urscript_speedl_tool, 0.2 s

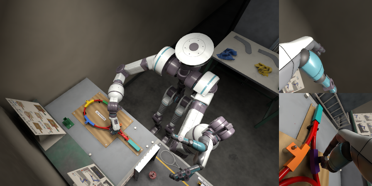R -172 1528 601, -38 90 -21, 49 1 -87, 5, tips 21 40 153, 24 75 155, 9 56 78. L 170 691 179, -99 -16 -3, 2 -31 95, 119, tips 21 14 152, 30 -130 154, 6 -130 154. Base. Camera 1596, 4 83 56, 100 -5 0

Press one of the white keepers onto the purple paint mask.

speedl(in_tool([0.014, 0.003, 0.033, 0.00, 0.00, 0.00]), a=5) # right
rq_move(255) # right
set_thumb([0.003, 0.023, -0.009]) # right
set_index([0.003, -0.023, -0.011]) # right
set_middle([0.000, 0.000, 0.000]) # right
speedl(in_tool([0.000, 0.000, 0.000, 0.00, 0.00, 0.00]), a=5) # left
rq_move(0) # left
set_thumb([0.000, 0.000, 0.000]) # left
set_index([0.000, 0.000, 0.000]) # left
set_middle([0.000, 0.000, 0.000]) # left
set_base([0.000, 0.000, 0.00])
